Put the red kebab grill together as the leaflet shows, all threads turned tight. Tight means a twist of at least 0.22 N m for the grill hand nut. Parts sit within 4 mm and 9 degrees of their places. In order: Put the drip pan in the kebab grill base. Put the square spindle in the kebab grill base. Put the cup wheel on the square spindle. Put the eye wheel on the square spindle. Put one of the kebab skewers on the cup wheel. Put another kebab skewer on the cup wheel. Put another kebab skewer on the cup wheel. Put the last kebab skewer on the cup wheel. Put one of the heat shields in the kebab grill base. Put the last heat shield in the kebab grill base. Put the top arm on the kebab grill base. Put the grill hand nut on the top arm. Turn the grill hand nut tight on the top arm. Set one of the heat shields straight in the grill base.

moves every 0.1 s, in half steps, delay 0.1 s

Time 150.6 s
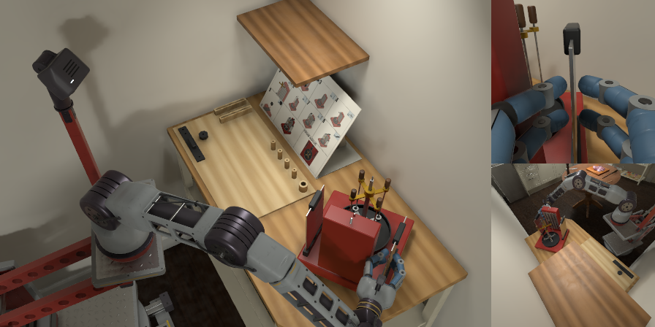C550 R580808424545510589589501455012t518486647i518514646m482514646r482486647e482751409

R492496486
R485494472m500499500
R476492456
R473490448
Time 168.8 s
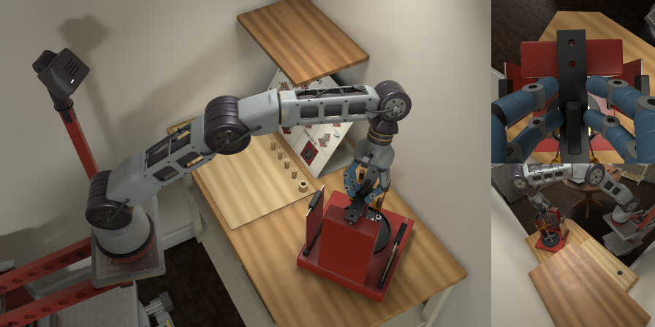C550 R562767450482593467412500548024t518479647i518520646m482517646r482483646e479719465

R500508500
R500510500
R500512500
R500512500
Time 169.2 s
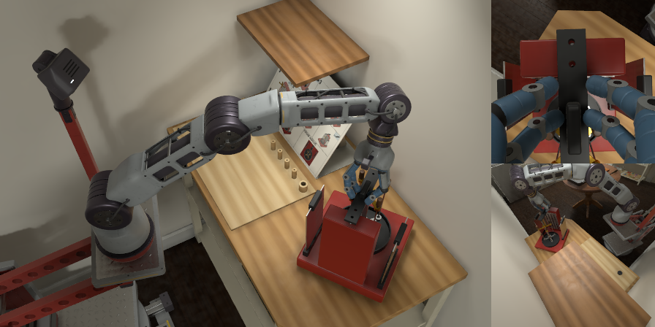C550 R562769450482593467412500548024t518479647i518520646m482517646r482483646e479719465

R498510501
R500510500
R500512500
R500514500
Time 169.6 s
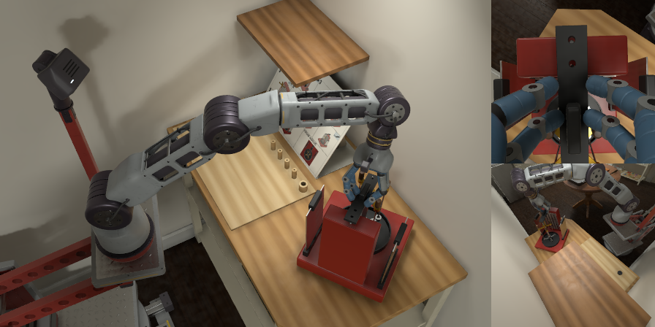C550 R562771450482593467412500548024t518479647i518520646m482517646r482483646e478718465

R500498500
hold
hold
hold
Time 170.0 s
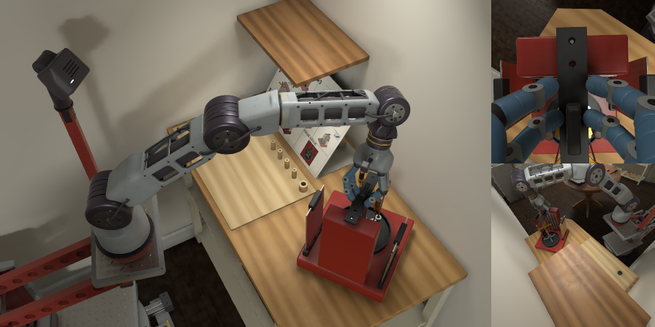C550 R562771450482593467412500548024t518479647i518520646m482517646r482483646e479718465

hold
hold
R500488500
R498476501
R496474501
